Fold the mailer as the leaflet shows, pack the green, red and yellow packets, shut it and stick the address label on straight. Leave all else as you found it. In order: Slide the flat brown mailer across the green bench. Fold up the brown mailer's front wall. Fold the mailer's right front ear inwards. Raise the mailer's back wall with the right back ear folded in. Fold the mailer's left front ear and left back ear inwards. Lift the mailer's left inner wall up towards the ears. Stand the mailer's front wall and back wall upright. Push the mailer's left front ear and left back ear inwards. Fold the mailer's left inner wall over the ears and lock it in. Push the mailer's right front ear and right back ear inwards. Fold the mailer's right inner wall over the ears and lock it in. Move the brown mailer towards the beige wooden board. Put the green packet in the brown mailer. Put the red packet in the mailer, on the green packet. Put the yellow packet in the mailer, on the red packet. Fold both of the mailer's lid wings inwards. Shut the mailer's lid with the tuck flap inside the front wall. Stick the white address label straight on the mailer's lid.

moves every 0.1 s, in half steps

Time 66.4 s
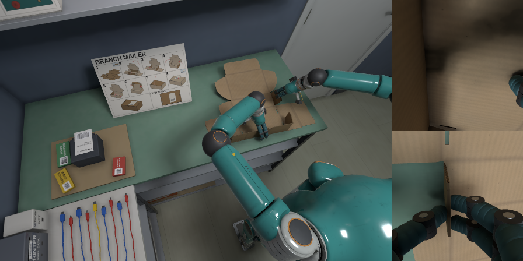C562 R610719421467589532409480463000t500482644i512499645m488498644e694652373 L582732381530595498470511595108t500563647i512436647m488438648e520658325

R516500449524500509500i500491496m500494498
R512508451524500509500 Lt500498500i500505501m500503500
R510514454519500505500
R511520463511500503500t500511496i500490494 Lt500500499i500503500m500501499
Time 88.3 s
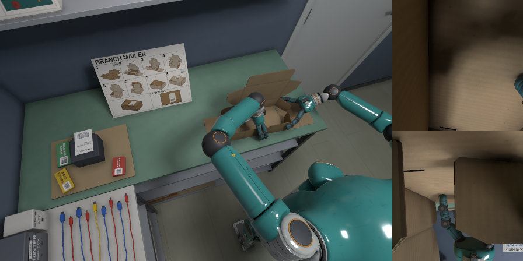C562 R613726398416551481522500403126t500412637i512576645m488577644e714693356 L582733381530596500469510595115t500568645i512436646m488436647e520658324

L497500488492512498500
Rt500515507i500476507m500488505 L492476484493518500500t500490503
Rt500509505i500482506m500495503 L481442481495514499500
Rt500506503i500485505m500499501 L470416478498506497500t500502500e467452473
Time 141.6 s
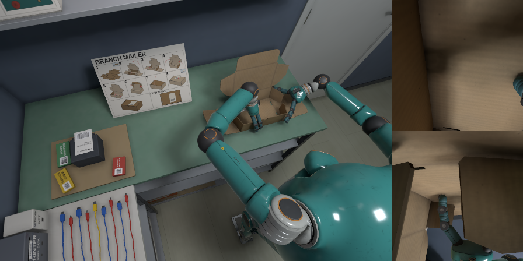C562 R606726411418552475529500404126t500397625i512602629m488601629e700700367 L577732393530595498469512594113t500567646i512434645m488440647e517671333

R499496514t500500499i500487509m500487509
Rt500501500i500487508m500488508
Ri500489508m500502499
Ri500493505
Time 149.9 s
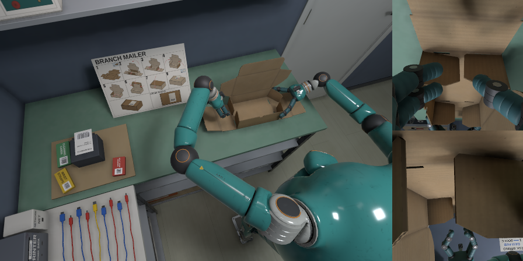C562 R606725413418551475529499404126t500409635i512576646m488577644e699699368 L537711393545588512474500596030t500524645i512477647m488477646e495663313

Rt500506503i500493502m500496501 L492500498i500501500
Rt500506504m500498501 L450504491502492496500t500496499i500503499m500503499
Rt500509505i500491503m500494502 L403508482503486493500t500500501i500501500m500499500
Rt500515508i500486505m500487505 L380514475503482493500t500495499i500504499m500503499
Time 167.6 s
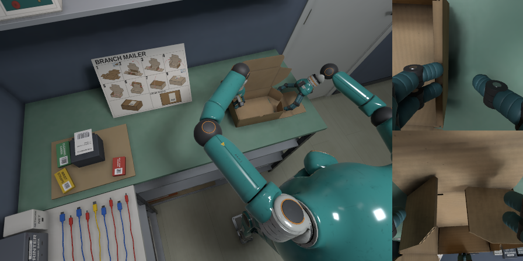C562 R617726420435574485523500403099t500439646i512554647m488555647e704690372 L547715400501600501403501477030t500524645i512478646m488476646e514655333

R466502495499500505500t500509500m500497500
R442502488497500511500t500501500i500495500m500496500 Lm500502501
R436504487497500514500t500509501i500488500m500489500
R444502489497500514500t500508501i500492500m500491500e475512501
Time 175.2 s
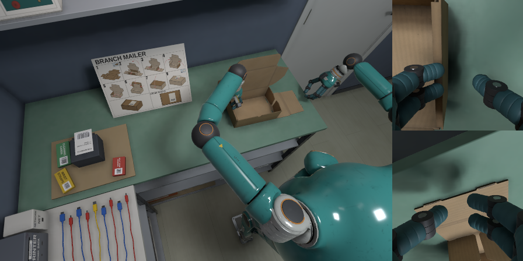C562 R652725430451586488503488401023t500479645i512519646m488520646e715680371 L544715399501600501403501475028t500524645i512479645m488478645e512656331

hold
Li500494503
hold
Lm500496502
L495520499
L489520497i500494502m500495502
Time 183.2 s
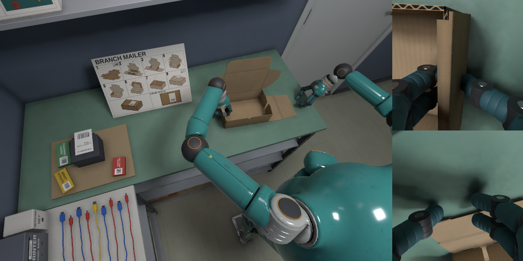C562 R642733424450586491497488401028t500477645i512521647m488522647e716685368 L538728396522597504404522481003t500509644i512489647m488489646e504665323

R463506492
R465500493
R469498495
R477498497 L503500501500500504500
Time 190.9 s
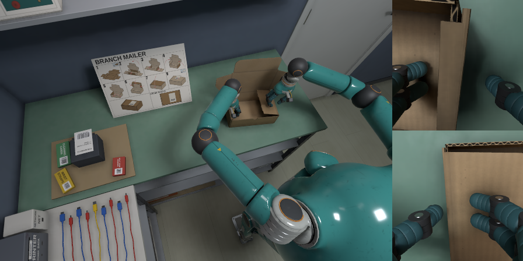C562 R600712406496600500401496485027t500476645i512520646m488521646e672669383 L545735398505600501402505483059t500537645i512462647m488461647e512666330

Li500506500
Ri500502501 Lt500500501i500507501m500507500
R501506502498500501500m500506502 Li500507501m500506500
R503514498497504514500 Li500508501
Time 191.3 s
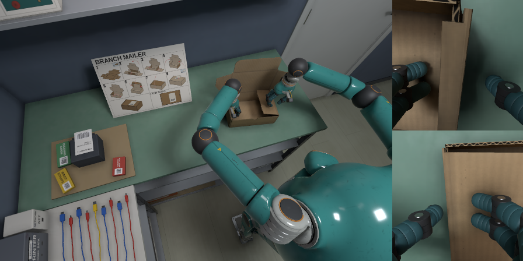C562 R600712406496600500401496486029t500476645i512522647m488522647e672669383 L545734398504600501402504483057t500537646i512462647m488464647e512666330

R504524495496506524500
R502538496497504514500 Li500509500
R496548498500500496500i500499500 Lm500502500
R490554499500500481500m500501500 Li500509500
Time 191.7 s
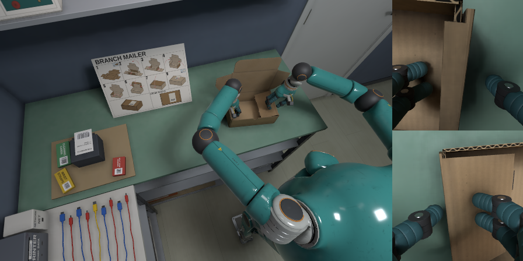C562 R600718405488599499401488489031t500476645i512523647m488526648e677674382 L545734398504600501402504483056t500537646i512462647m488466646e512666330

R492556502501500474500m500497499 Lm500501500
R496558500501500471500i500499500m500496499 Li500510500
R496552500502500473500t500501500 Lt500500499m500501500
R497534502501500483500m500497499 Li500511500m500499500
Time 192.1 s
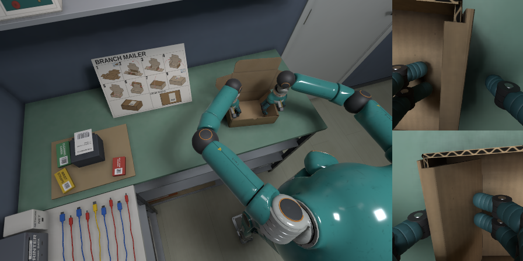C562 R599729404507600501401508489031t500476646i512523647m488524647e666675381 L545734398504600501402504483056t500537646i512462647m488466646e512666330

Rt500502500m500497499
R499504503i500498499m500497499
Li500512500m500498500
Rt500506498i500495499m500495499
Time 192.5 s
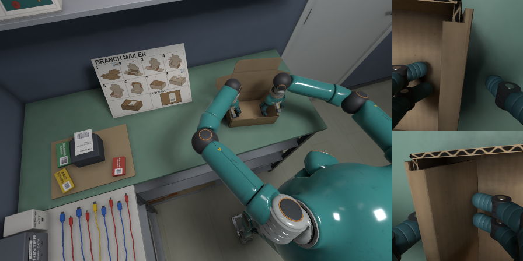C562 R599730405510599501401510489030t500476646i512522646m488523647e665676381 L545735398505600501402505483056t500537645i512462646m488466646e512666330

Rt500517494i500488496m500487496 Lm500497501
R497502502t500527488i500480493m500480493 Lt500500501i500513500m500497501
Rt500528486i500479492m500479492
R496500500499498503500t500528486m500480492 Li500513500
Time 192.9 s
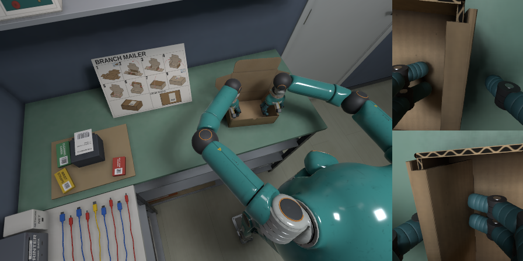C562 R600730405510599501401510489018t500481644i512516645m488517645e665676381 L545735398504600501402504483055t500537645i512464646m488465646e512666330

R498498501500498507500i500482493m500481492 Lm500496501
R497496502499500510500t500523489i500484494m500484494 Lt500501500
R498496501499500510500m500487495 Li500506501m500495501
R498496501499500510500t500519491i500486495m500486495 Li500504501m500494501
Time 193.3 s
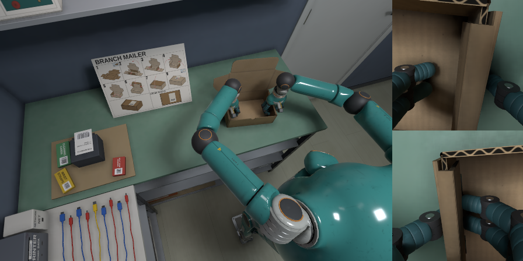C562 R600730405504600501401504489004t500490642i512510644m488511644e668677381 L544734398504600501402504483052t500537646i512470646m488466646e512666330

R501496502497500511500t500520490i500485494m500485494 Li500502501
R504496502497500511500i500484493m500484493 Li500501501m500494501
R504498502497500511500 Li500500501m500493501
R504498502500500512500t500520490i500482492m500482492 Li500499501
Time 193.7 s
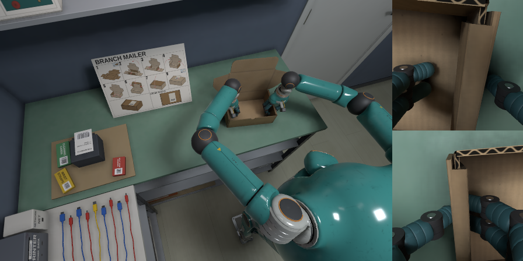C562 R600729405496600499401496489004t500490642i512511645m488511645e673678381 L544734398504600501402504483054t500537646i512469646m488465646e511666330

R507496503500500512500 Li500499502
R507496503499500510500 Li500498502
R507498503498500508500i500480490m500480490 Li500498502
R507498503497500507500 L497524495i500497502
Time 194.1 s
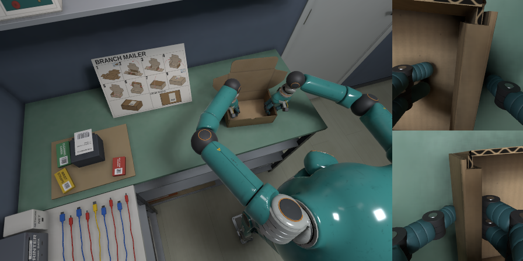C562 R601729405488599499401488488003t500492642i512512646m488512646e678680380 L544734398504600501402504483055t500537646i512468646m488464646e511666330

R505498504499500505500 Li500496502m500494502
Li500496502
R504500502500502493500 Li500495502
R504502502501502483500 Lm500496501
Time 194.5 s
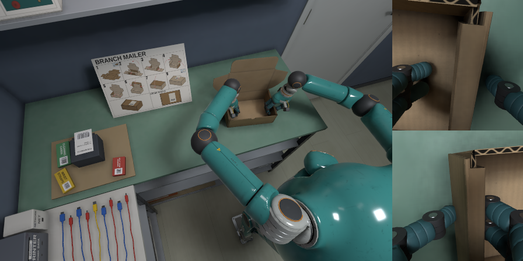C562 R601729405487599499402487489003t500492642i512512646m488512646e678680380 L544734398504600502402504483056t500537646i512466646m488462647e511666330

R502504503503500477500 Li500495502m500496501
R502504503503500477500 Li500495502
R504502502502500485500 Li500494502m500497501
R504500502500500493500 Lm500498501
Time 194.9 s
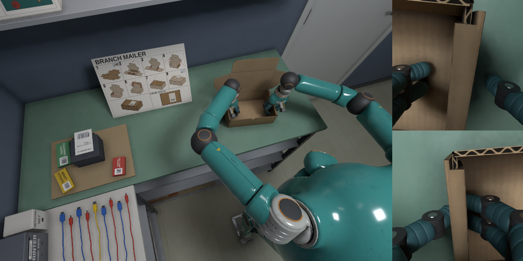C562 R601730405500600500401500488003t500491643i512511645m488512645e672678381 L543734398504600501402504483057t500537646i512465646m488462647e511666330

hold
Li500494502m500499501
Rt500514493i500485493m500484493
Rt500505498i500495498m500494498 Li500493502m500500501
Rt500499500i500501500m500501500
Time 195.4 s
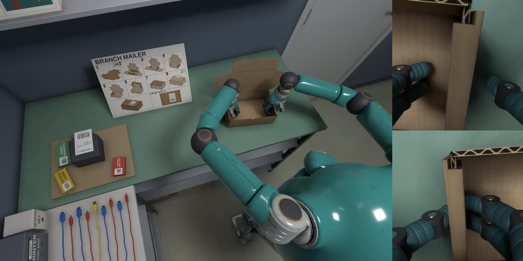C562 R601730405501600500401501488005t500490644i512512646m488513646e671677381 L544734398504600501402504483057t500537646i512465646m488461647e511666330

Rt500498500i500502500m500502500 Lm500501501
Rt500497500i500502500m500503500 Li500492502
Rt500496500i500503500m500503500 Lm500502501
Rt500490501i500508500m500508500
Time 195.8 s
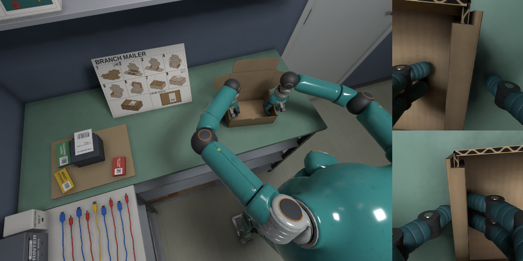C562 R602729405501600500401501489014t500486644i512517646m488517646e672677381 L544734398504600502402504483057t500537646i512465647m488462647e511666330

R501502502t500490501i500509500m500509500 Li500491502m500502500
Rt500492501i500506500m500505500 Lm500503500
Rt500496501i500502500
R499496503t500498501 Li500490502
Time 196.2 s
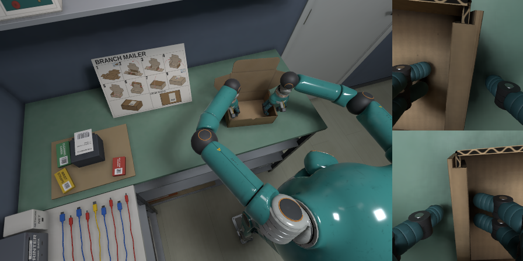C562 R602730405501600500401501489030t500477645i512524646m488524646e672677381 L544734398504600501402504483057t500537646i512466646m488462647e511666330

R497462511499498503500 Lm500504500
R499426522t500499500 Li500489502
R505416527499498503500
R512428528 Lm500505500
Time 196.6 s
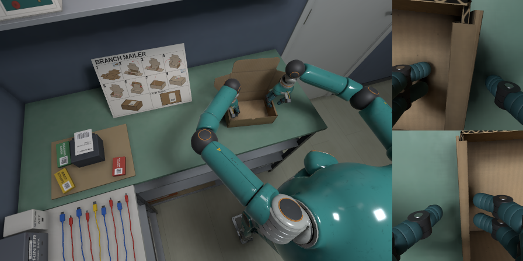C562 R602715409499600500401499487031t500476645i512523646m488524646e671671382 L544734398504600501402504483057t500537646i512466646m488462647e511666330

R516464523
R516498518 Li500488502
R509518511 Lm500506500
R503522505
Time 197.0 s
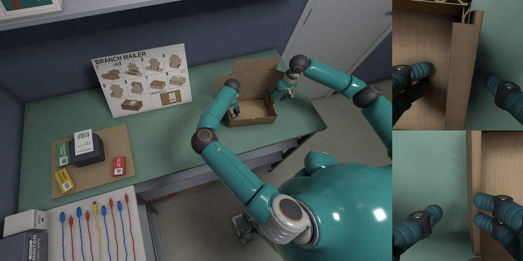C562 R605714412499600500401499487030t500476645i512523646m488523646e673669383 L544734398504600501402504483057t500537646i512466646m488462647e511666330

R499522503 Li500487502
R501524502i500500501m500500501 Li500487501m500507499
R501526502 Li500487501
R504524502m500502502 Li500487501
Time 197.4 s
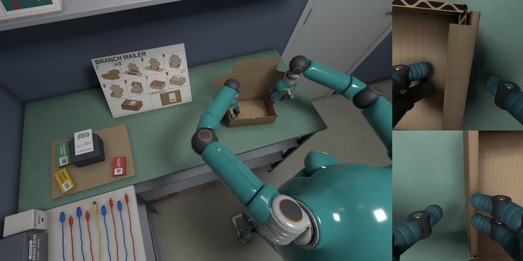C562 R604714412498600500401498487028t500476645i512521645m488521645e673669383 L543735398504600501402504482055t500537646i512464646m488466646e512666330

Ri500503502
Ri500503503m500504503 Lm500502500
Ri500504503 Li500487502
Rm500505503 Lm500501501
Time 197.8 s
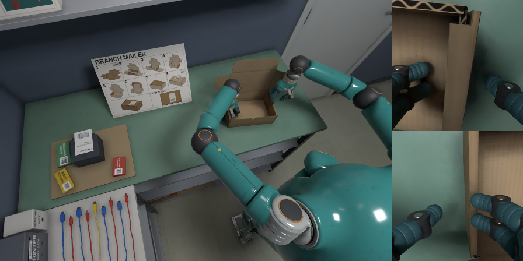C562 R604714412497600500401497487028t500476645i512521646m488521646e674670383 L543735398503600501402504482055t500537646i512464646m488466646e512666330

Ri500505503m500505503
Rm500505503 Lm500500501
Ri500505503m500506503
Ri500505503m500506503 Lm500499501
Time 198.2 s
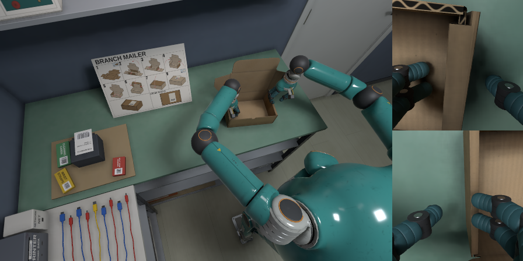C562 R604714412497600500401497487029t500476645i512522646m488522646e674670383 L543735398503600502402504482055t500537646i512464646m488466646e511666330

R504526502i500505503
R504528502m500506503 Li500487503
R504530502i500505502 Lm500498502
Ri500506502m500507503 Lm500498501
R504532502
Lm500497501
hold
Ri500507503m500508503
Lt500499500i500490502m500499500
R504510500e497494502 L503512498497504507500t500495500i500502501m500505500
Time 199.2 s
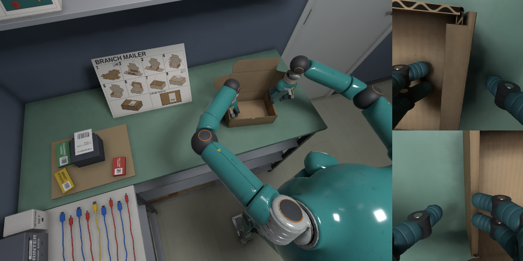C562 R604714412497600501401497487029t500476645i512522646m488522646e674670383 L543734398504600502402504482056t500537646i512463647m488466647e511666330

R506478494m500509503e498478504 L501490497495510508500i500505500
R516450481499482494500i500506502e515456505 L498472497498510508500t500495500i500505500m500505500
R533426466502452499500i500499499m500500499e543434505 L498458497t500495500i500506500m500506500
R549428454502432499500i500496498m500495498e558428500 L501470495t500495500i500506500m500506500
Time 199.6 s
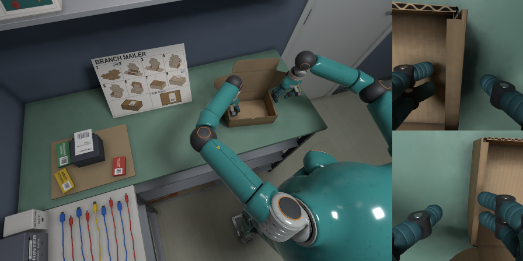C562 R608704408499600501404499471036t500476645i512528649m488529649e679661384 L543729398500600501401500487044t500531646i512469647m488471647e511662330

R553436452499426498500i500495498m500494498e560430494 L502494496t500495500i500506500m500506500
R550438456496424498500e556438492 Lt500495500i500506500m500506500
R550438456496424498500e555438486 L498508501497500499500t500495500i500506500m500506500
R552440455497424499500e552444482 Lt500495500i500506500m500506500
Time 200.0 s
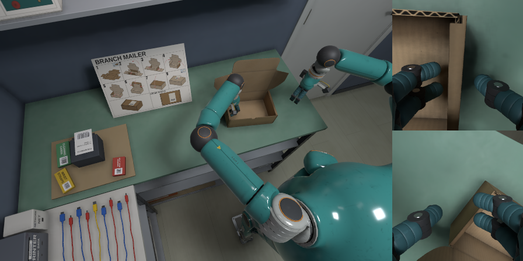C562 R620690398500600501434500425031t500476645i512524647m488524647e692647383 L543727398500600500401500487031t500525646i512476647m488478647e511662330

R552434455497424499500e554440477 Lt500495500i500506500m500506500
R552438455497426499500e549450477 Lt500495500i500506500m500506500
R550438456497426499500e547448474 L502508499t500495500i500506500m500506500
R537454468497444499500e535458477 Lt500495500i500506500m500506500
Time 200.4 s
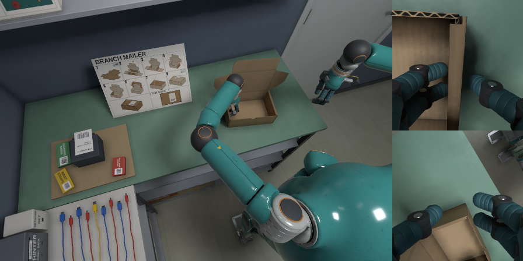C562 R631675388499600501484501401031t500476645i512523647m488524647e703634377 L543727398500600500401500487018t500519646i512483647m488485647e511662331

R517480485 Lt500495500i500506500m500501500
Lt500495500i500506499m500499499
R499506503499500498500 Lt500495500i500506499
Lt500495500i500501500
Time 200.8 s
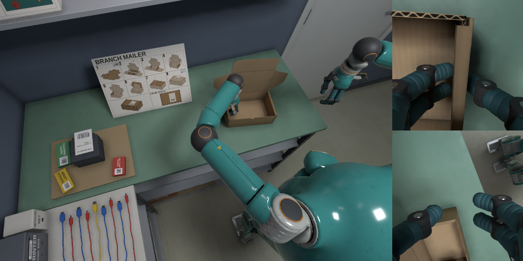C562 R633672386500600500494500400031t500476645i512523647m488524647e705632376 L543727398500600500401500487009t500513646i512489647m488486647e511661331

Lt500494497i500505498m500505498
Lt500484492i500514494m500514495
L500508500t500475485i500522489m500521491
Lt500474484i500524488m500520491
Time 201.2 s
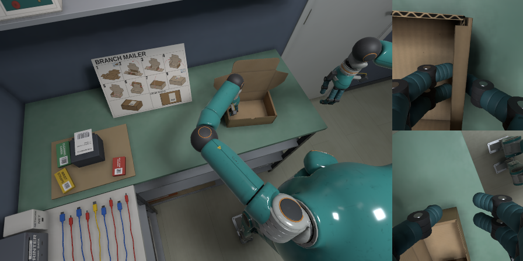C562 R633672386500600500495500400031t500476645i512523647m488524647e705632376 L543727398500600500401500487004t500511645i512490646m488490645e511662331

Lm500520491
hold
hold
L519506489500494500500
L538506477500486500500
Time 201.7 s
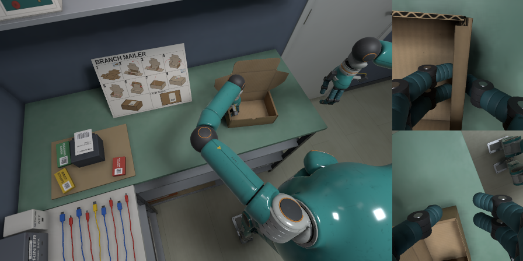C562 R633672386500600500494500400031t500476645i512523647m488524647e705632376 L546728396500600500401500484003t500510644i512490646m488490645e511662330

L546504472498484501500e501496502
R500502500 L548504471498484501500
L549506473500484500500
L545504473499484498500
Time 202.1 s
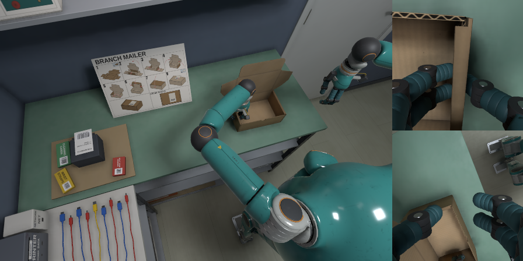C562 R633672386500600500494500400031t500476645i512523647m488524647e705632376 L555728391500600500404500472003t500510644i512490646m488490645e511661331

L527504483499490498500
L510506494
hold
hold
B500501500
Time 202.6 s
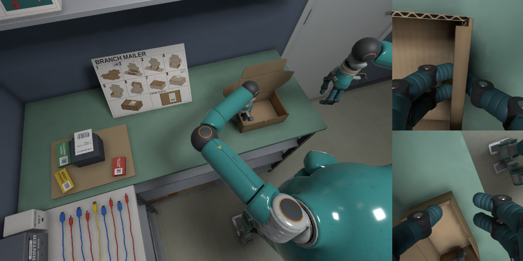C562 R633672386500600500494500400031t500476645i512523647m488524647e705632376 L557728389500600500405500469003t500510644i512490646m488490645e511662331

B500503498
B499506496
B499510494
B499514492
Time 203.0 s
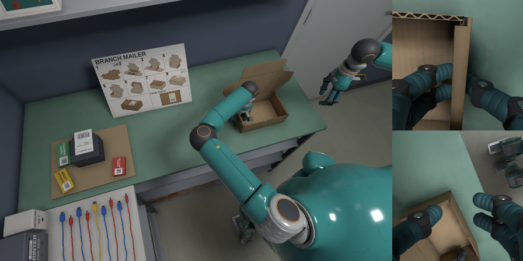C562 R632672385500600500493500400031t500476645i512523647m488524647e704632374 L557728389500600500404500471003t500510644i512490646m488490645e510662331

B499517490
B498520488
B498523486
B498526485
